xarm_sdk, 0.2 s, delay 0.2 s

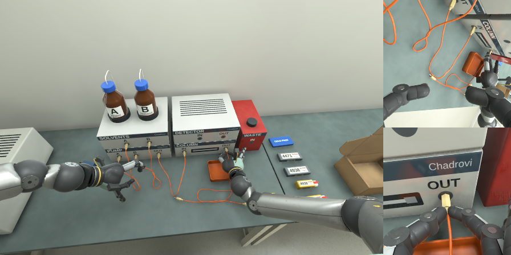R 608 -229 48, 90 -5 -43, -5 -100 0, 0, tips 0 -9 144, 23 86 142, 0 8 146, -23 83 144. L 460 161 181, 34 -59 -73, 36 -64 68, 40, tips 0 30 129, 23 -103 129, 0 -28 131, -23 -102 129. Base. Camera 131 -7 799, 66 -6 -75, -10 -100 0
right.set_servo_cartesian([607.8, -228.6, 48.0, -179.6, -64.5, -3.4])
right.set_gripper_position(0)
right.move_thumb(0.0, -9.1, 144.0)
right.move_index(23.0, 85.7, 142.2)
right.move_middle(0.0, 7.6, 146.3)
right.move_ring(-23.0, 82.5, 144.0)
left.set_servo_cartesian([460.2, 160.8, 181.5, 137.3, -0.1, 29.5])
left.set_gripper_position(270)
left.move_thumb(0.0, 30.1, 128.7)
left.move_index(23.0, -102.5, 129.0)
left.move_middle(0.0, -27.7, 130.7)
left.move_ring(-23.0, -102.4, 129.1)
base.move(0.0, 0.0, 0.0)

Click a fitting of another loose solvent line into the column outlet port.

right.set_servo_cartesian([606.7, -229.0, 48.2, -179.5, -64.9, -3.5])
right.move_thumb(0.0, 12.9, 132.1)
right.move_index(23.0, 89.3, 139.5)
right.move_middle(0.0, -27.6, 124.1)
right.move_ring(-23.0, 87.4, 140.4)
left.set_servo_cartesian([459.8, 160.7, 181.5, 137.3, -0.1, 29.5])
left.set_gripper_position(272)
left.move_thumb(0.0, 30.0, 128.8)
left.move_index(23.0, -103.0, 128.3)
left.move_middle(0.0, -27.8, 130.6)
left.move_ring(-23.0, -101.6, 129.9)
base.move(0.3, 0.0, 0.0)
